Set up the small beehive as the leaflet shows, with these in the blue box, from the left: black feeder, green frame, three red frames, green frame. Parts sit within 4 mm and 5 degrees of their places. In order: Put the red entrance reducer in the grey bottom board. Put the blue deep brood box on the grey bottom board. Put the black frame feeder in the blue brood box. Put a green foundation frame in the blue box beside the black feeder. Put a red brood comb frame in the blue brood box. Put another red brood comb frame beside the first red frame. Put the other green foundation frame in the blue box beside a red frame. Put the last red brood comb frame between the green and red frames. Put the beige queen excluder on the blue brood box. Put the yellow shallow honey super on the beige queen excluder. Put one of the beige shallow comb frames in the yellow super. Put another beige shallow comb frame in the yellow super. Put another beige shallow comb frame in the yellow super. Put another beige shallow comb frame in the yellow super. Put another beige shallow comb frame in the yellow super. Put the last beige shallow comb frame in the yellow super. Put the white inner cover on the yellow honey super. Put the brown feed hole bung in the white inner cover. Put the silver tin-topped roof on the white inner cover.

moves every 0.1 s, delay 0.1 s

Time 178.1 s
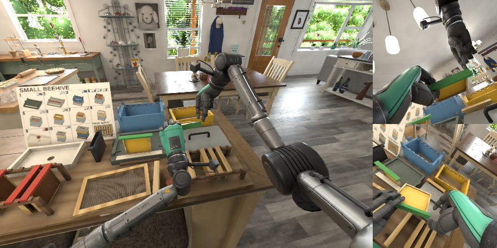C534 R514570378489593465464529589015t515526624i515568626m507543574r490540566l479539560e558561308 L490581367483536592514593466000t515460623i521446624m505446625r488446620l472447610e431594265 E492532

R501491503e504490503
hold
hold
hold
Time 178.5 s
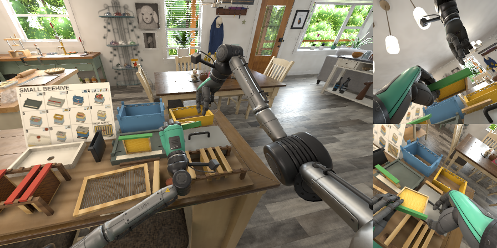C534 R515567379489593465464529589015t515526624i515568626m507543574r490540566l479539560e559558309 L490581367483537592514593466000t516460623i521446625m505446625r488446620l472447610e431594265 E492532

hold
Rt500496501i500505501m499500504r500500501
Rt499485503i500518502m499504521r500499514l500499504
Rt500472501i503529500m497525542r498511539l501500525
Rt500468498i503528498m497549545r495544554l497523546
Rt500476497i506521497m499558530r496567540l492557540
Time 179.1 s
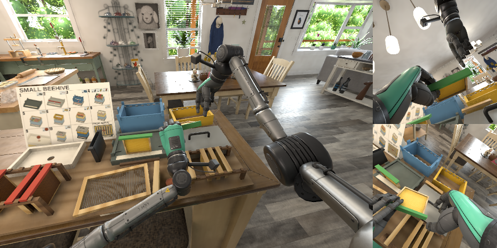C534 R515567379489593465464529589050t515507626i516590627m504553606r489542592l480537575e559558309 L490581367483536592514593466000t516460623i521446625m505446625r488446620l472447610e431594265 E492532

Rm501536512r499552518l492563518
Rt500495499m501520501r502529500l496539500
Rm500508499r502510498l500516495
hold
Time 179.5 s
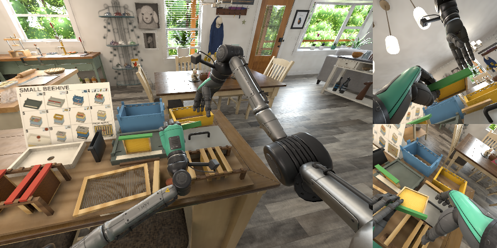C534 R515567379489593465464529589096t515488623i521605624m504602626r487603622l472598605e559558309 L490581367483536592514593466000t516460623i521446625m505446625r488446620l472447610e431594265 E492532

Rt500504501i500494501m500498499r500498500l501494503 L498499499e497498502
Rt500510501i500488501m500491500r500490500 L490496497497500498500e489498498
R498500500t500515501i500485501m500488500r500487500l500491504 L479491494494501497500e480499493
R489503499501501500500t500513500i500488500m500487500r500488500l500490502 L468486490491502496500t502481492e470498488
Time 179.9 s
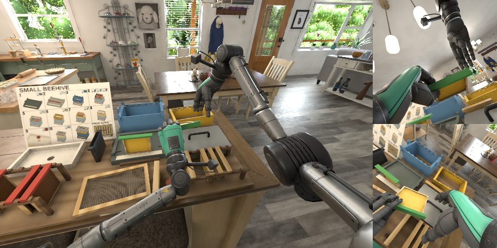C534 R514567379489593465464529589088t515495624i521596626m504600625r488599622l473594607e559558309 L486580366484540590516591463000t516460623i521446625m505446625r488446620l472447610e426594264 E492532

R479506498503502499500t500512500i500489500m500488500r500488500l500489502e496504499 L461483487489503495500e464495485
R469509498505503499500t500512500i500489500m500488500r500488500l500489501e498503499 L457482485489503495500e462491485
R463511498506503500500t500514500i500488500m500488500r500488500l500488500e499502499 L457482485489502495500e462488485
R460514497506503500500t500512500i500488500m500488500r500488500e497501500 L458483486488502495500e464485486
